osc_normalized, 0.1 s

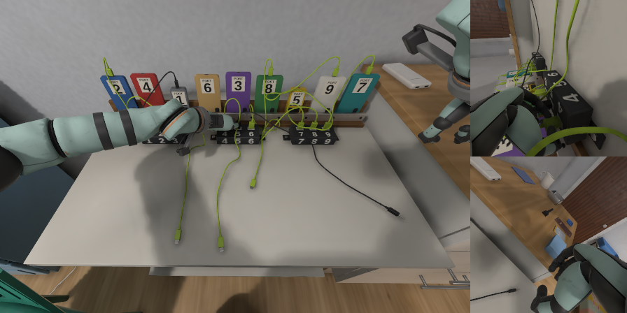R 444 -327 215, 0 0 -100, -1 -100 0, 15, tips 14 20 91, 14 59 92, 6 36 62. L 687 28 43, 74 -5 -67, 0 100 -8, 5, tips 12 -26 90, 15 -50 92, 5 -38 53. Base. Head 0 33. Camera 237 -1 435, 64 0 -77, 0 -100 0

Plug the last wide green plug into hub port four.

[0.000, 0.000, 0.000, 0.000, 0.000, 0.000, 0.62, 0.000, 0.000, 0.000, 0.000, 0.000, 0.000, 0.000, 0.000, 0.000, 0.000, 0.000, -0.007, 0.000, 0.000, 0.000, 1.00, 0.000, 0.000, 0.000, 0.000, 0.000, 0.000, 0.000, 0.000, 0.000, 0.000, 0.000, 0.000, 0.000, 0.000]
